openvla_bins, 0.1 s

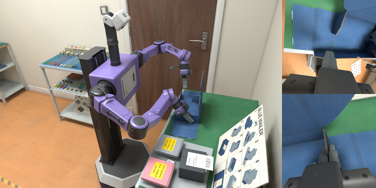R 305 157 1251, 68 71 20, -33 54 -77, 7. L 308 -54 1427, 8 97 25, -34 26 -90, 0. Base. Camera 1641, -7 -83 -55

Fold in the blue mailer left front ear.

128 128 128 128 128 128 0 120 136 136 131 127 131 0 128 128 128
